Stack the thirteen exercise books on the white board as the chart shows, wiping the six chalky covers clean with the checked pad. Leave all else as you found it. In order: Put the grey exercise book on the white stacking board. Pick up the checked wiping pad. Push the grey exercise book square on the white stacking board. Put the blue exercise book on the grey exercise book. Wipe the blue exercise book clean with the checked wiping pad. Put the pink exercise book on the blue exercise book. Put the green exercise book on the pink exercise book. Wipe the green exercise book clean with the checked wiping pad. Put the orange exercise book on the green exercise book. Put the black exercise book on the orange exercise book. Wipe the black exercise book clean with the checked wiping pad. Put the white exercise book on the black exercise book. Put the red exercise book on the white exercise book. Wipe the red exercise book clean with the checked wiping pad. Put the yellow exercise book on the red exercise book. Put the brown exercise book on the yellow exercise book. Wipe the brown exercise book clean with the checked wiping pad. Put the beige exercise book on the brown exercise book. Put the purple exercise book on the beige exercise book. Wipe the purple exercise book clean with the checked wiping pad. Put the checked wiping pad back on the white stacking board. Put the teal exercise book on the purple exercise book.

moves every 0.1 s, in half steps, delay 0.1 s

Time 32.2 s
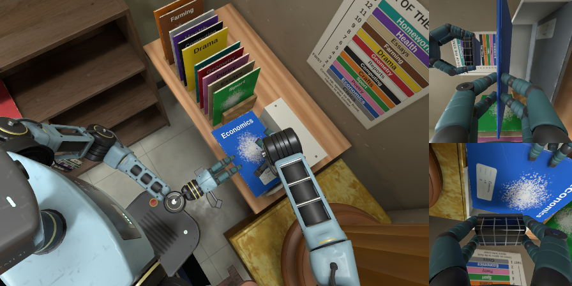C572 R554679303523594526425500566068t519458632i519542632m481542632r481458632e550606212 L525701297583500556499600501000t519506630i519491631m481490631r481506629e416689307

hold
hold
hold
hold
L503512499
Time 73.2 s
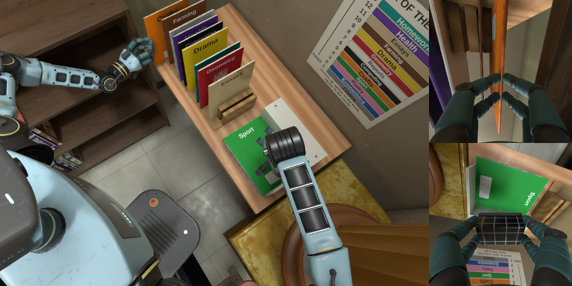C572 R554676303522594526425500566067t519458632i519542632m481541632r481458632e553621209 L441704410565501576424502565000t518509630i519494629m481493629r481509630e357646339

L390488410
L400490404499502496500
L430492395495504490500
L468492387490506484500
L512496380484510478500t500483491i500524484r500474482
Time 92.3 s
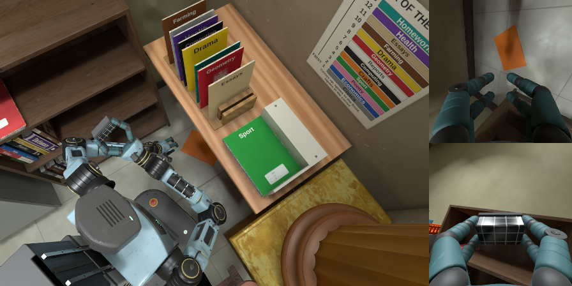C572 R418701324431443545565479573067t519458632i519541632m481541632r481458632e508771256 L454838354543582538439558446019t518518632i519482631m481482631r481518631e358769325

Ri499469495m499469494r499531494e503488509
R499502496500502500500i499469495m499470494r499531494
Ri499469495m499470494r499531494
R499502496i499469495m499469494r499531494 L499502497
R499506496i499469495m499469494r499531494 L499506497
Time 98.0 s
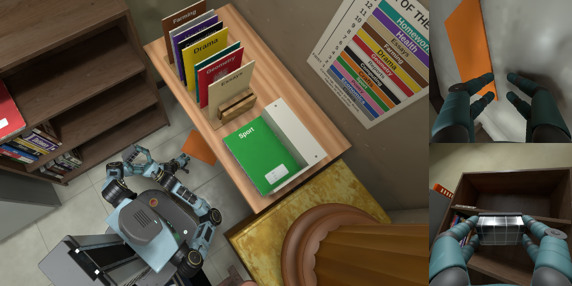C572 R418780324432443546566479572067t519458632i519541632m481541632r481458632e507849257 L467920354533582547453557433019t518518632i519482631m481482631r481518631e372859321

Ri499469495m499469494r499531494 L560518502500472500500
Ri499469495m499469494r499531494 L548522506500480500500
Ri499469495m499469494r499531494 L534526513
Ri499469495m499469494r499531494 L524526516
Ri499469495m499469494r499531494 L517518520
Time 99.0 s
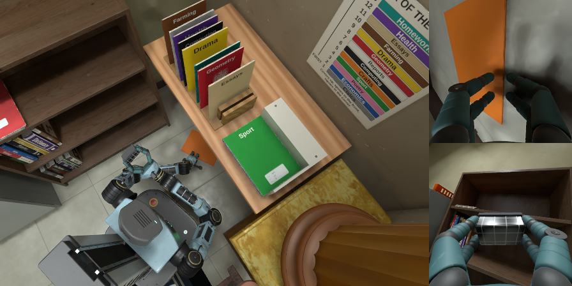C572 R418780324432443546566479572067t519458632i519541632m481541632r481458632e507849257 L481925361524582551465557426018t518517631i519482631m481482631r481517631e393866317

Ri499469495m499469494r499531494 L509504538502508501500
Ri499469495m499469494r499531494 L508504542500510500500r500502501
Ri499469495m499469494r499531494 L510504549500514500500t500502501
Ri499469495m499469494r499531494 L511504552500516500500t500503501
Ri499469495m499469494r499531494 L513504554503516499500r500503501e516480530
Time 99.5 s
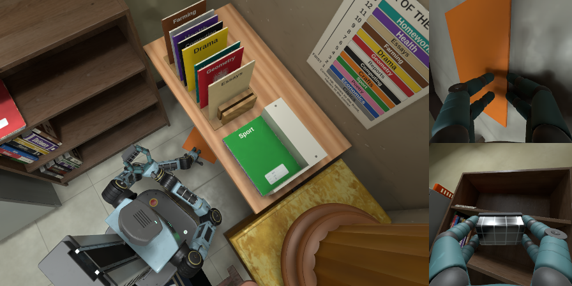C572 R418780324432443546566479572067t519458632i519541632m481541632r481458632e508849257 L484925369528582549459557428019t519517631i519482631m481482631r481517631e396864321

Ri499469495m499469494r499531494 L515504555503516499500e518480529
Ri499469495m499469494r499531494 L515504555503516499500
Ri499469495m499469494r499531494 L516504555500518500500r500503501
Ri499469495m499469494r499531494 L517504553500518500500t500503501
Ri499469495m499469494r499531494 L519504554502518501500
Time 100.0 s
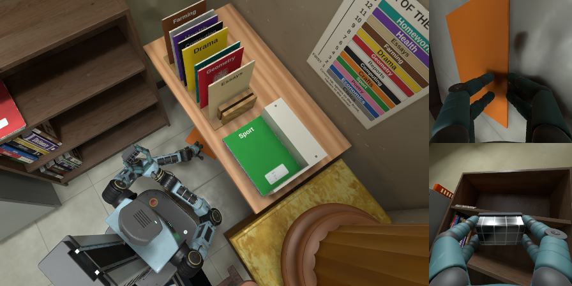C572 R418780324432443546566479572067t519458632i519541632m481541632r481458632e508849257 L487925378533582546452557433019t519518631i519482631m481482631r481517631e399860326

Ri499469495m499469494r499531494 L520504552502516501500
Ri499469495m499469494r499531494 L519504548502516501500
Ri499469495m499469494r499531494 L519506541501514498500
Ri499469495m499469494r499531494 L516506536501512498500
Ri499469495m499469494r499531494 L512504529503508499500r500503502
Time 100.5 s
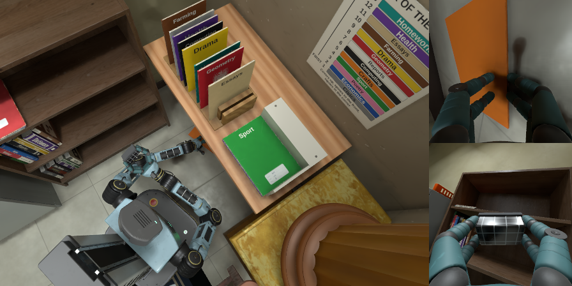C572 R418780324432443546566479572067t519458632i519541632m481541632r481458632e507849257 L491925388538582542445557439020t519518631i519482631m481482631r481518631e405856330

Ri499469495m499469494r499531494 L508504521502506501500
Ri499469495m499469494r499531494 L505504512
Ri499469495m499469494r499531494 Lt500502501
Ri499469495m499469494r499531494
Ri499469495m499469494r499531494
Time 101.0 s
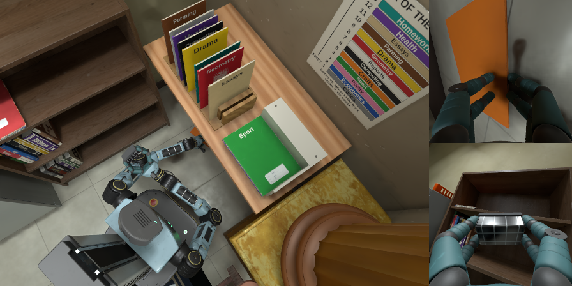C572 R418780324432443546566479572067t519458632i519541632m481541632r481458632e508849257 L493925391539582541443557440020t519519631i519482631m481482631r481518631e409854331

Ri499469495m499469494r499531494 Lt500501501
Ri499469495m499469494r499531494
Ri499469495m499469494r499531494 L496500499r500502501
Ri499469495m499469494r499531494 L492492498
Ri499469495m499469494r499531494 L489482495t500501501r500502500
Ri499469495m499469494r499531494 L488474492
Ri499469495m499469494r499531494 L490474493t500499499r500499499
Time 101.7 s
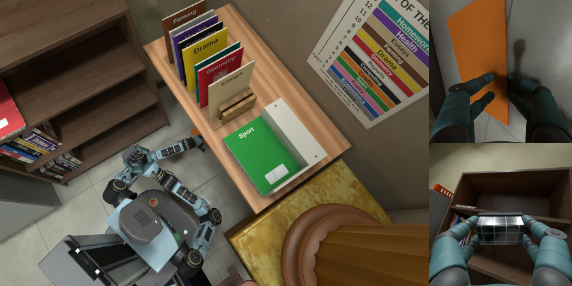C572 R418780324432443546566479572067t519458632i519541632m481541632r481458632e508849257 L492924391539582541443557441021t519520632i519482631m481482631r481520632e408854331

Ri499469495m499469494r499531494
Ri499469495m499469494r499531494 L497492497
Ri499469495m499469494r499531494 Lt500499500
Ri499469495m499469494r499531494 Lr500499500
Ri499469495m499469494r499531494
Ri499469495m499469494r499531494
Ri499469495m499469494r499531494
Ri499469495m499469494r499531494 L500498500
Ri499469495m499469494r499531494 L499498502
Ri499469495m499469494r499531494
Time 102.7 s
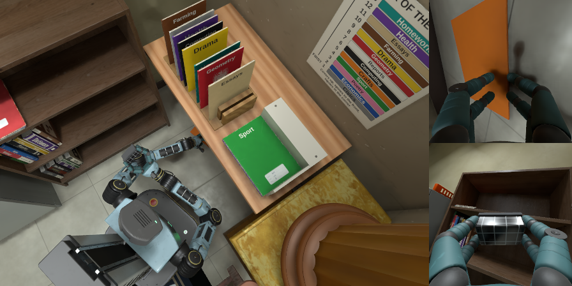C572 R418780324432443546566479572067t519458632i519541632m481541632r481458632e507849257 L491921390539582541443557441019t519518631i519482631m481482631r481518631e405854332

Ri499469495m499469494r499531494
Ri499469495m499469494r499531494
Ri499469495m499469494r499531494
Ri499469495m499469494r499531494
Ri499469495m499469494r499531494 L501500498
Ri499469495m499469494r499531494 Le510510488
Ri499469495m499469494r499531494 Le513518477
Ri499469495m499469494r499531494 Le517526465
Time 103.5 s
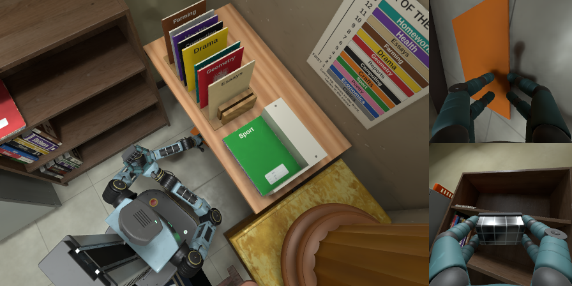C572 R418780324432443546566479572067t519458632i519541632m481541632r481458632e507849257 L491921391539582541443557441019t519518631i519482631m481482631r481518631e405854332

Ri499469495m499469494r499531494 Le519526464
Ri499469495m499469494r499531494
Ri499469495m499469494r499531494
Ri499469495m499469494r499531494 L498500499
Ri499469495m499469494r499531494
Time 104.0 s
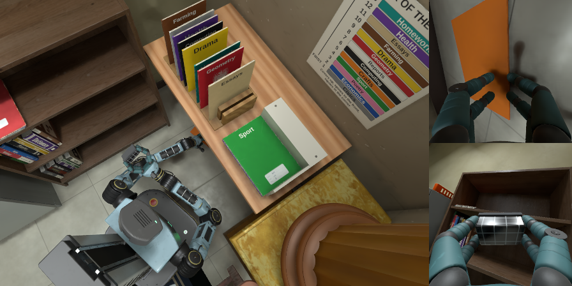C572 R418780324432443546566479572067t519458632i519541632m481541632r481458632e507849257 L491921390540582541443557441019t519518631i519482631m481482631r481518631e407859327

Ri499469495m499469494r499531494
Ri499469495m499469494r499531494
Ri499469495m499469494r499531494
Ri499469495m499469494r499531494 L497500497
Ri499469495m499469494r499531494 L495500496 B501500499
Ri499469495m499469494r499531494 L491500495 B503501498
Ri499469495m499469494r499531494 L487500494 B504502496
Ri499469495m499469494r499531494 L482500490500498500500 B505502495
Ri499469495m499469494r499531494 L476498489 B507502494
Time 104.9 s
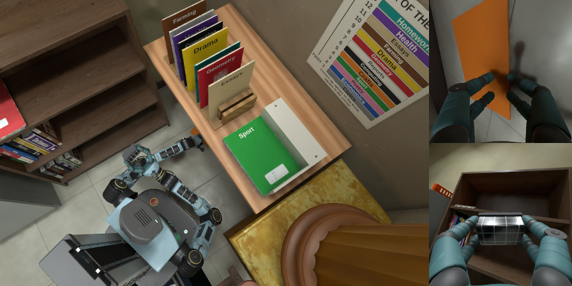C572 R419780325432443546566479572067t519458632i519541632m481541632r481458632e508849257 L492921391540582541443557441019t519518631i519482631m481482631r481518631e406859327

Ri499469495m499469494r499531494 L474498488500496500500 B508503493
Ri499469495m499469494r499531494 L469500484500496500500 B509504492
Ri499469495m499469494r499531494 L465500483500494500500 B510504491
Ri499469495m499469494r499531494 L462502482500494500500 B511504490
Ri499469495m499469494r499531494 L460500481500494500500 B512504489
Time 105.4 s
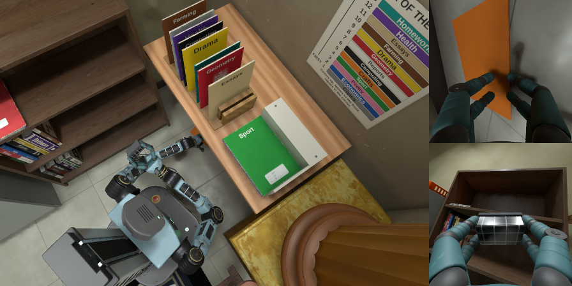C572 R423780330433443548568479570067t519458632i519541632m481541632r481458632e510849259 L492921391540582541443557441019t519518631i519482631m481482631r481518631e404861331

Ri499469495m499469494r499531494 L456500480500494500500 B513504488
Ri499469495m499469494r499531494 L453500477500494500500 B514505487
Ri499469495m499469494r499531494 L451500476500494500500 B514505487
Ri499469495m499469494r499531494 L449500476500494500500 B515506487
Ri499469495m499469494r499531494 L447502475500492500500 B515506486
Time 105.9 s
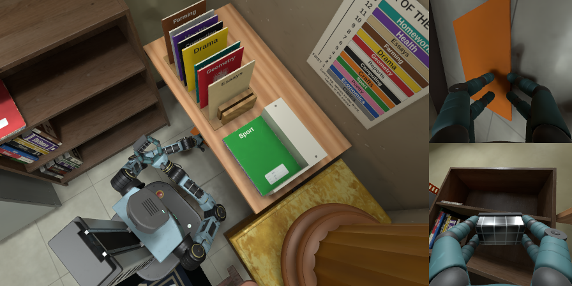C572 R430780337435443551571479567067t519458632i519541632m481541632r481458632e514849262 L492921391540582541443557441019t519518631i519482631m481482631r481518631e402863336

Ri499469495m499469494r499531494 L445502475500492500500 B516506485
Ri499469495m499469494r499531494 L444500472502492501500 B516505485
Ri499469495m499469494r499531494 L444502472502492501500 B517506485
Ri499469495m499469494r499531494 L444502472500492500500 B517506485
Ri499469495m499469494r499531494 L443502474500492500500 B516506485
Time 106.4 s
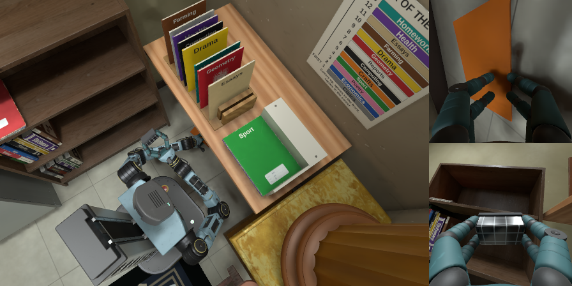C572 R439780345438443554575479563067t519458632i519541632m481541632r481458632e519849266 L493921391540582541443557442019t519518631i519482631m481482631r481518631e399864343

Ri499469495m499469494r499531494 L443500474500492500500 B516506486
Ri499469495m499469494r499531494 L443500474 B516506486
Ri499469495m499469494r499531494 L445502475500492500500 B516505486
Ri499469495m499469494r499531494 L447500475 B515505486
Ri499469495m499469494r499531494 L449500476499492502500 B514505487
